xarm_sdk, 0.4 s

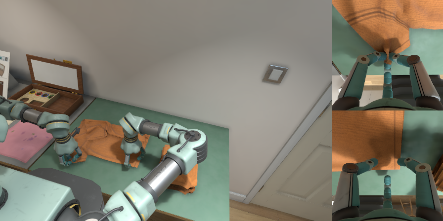R 454 -133 36, 0 0 -100, -50 -87 0, 51, tips 0 -33 147, 29 17 147, -29 16 147. L 367 136 23, 0 0 -100, 50 -87 0, 4, tips 0 10 144, 8 -5 143, -9 -5 144. Base. Camera -70 -363 819, 76 13 -63, 25 -96 10
right.set_servo_cartesian([453.8, -133.2, 36.0, -179.9, -0.2, -30.1])
right.set_gripper_position(304)
right.move_thumb(0.0, -33.3, 146.8)
right.move_index(29.2, 16.9, 147.1)
right.move_middle(-28.8, 16.4, 146.6)
left.set_servo_cartesian([366.8, 136.3, 22.6, -179.9, 0.3, 29.7])
left.set_gripper_position(21)
left.move_thumb(0.0, 9.8, 143.8)
left.move_index(8.4, -4.8, 143.5)
left.move_middle(-8.6, -4.8, 144.0)
base.move(0.0, 0.0, 0.0)

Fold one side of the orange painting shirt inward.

right.set_servo_cartesian([451.1, -134.0, 25.3, -179.9, -0.2, -30.1])
right.set_gripper_position(305)
right.move_thumb(0.0, -33.4, 146.8)
right.move_index(29.1, 17.0, 147.2)
right.move_middle(-28.1, 16.4, 146.5)
left.set_servo_cartesian([366.8, 136.5, 22.6, -180.0, 0.3, 29.7])
left.set_gripper_position(0)
left.move_thumb(0.0, 0.1, 138.8)
left.move_index(-4.7, 2.9, 135.2)
left.move_middle(5.2, 3.0, 134.8)
base.move(0.1, -0.1, 0.0)
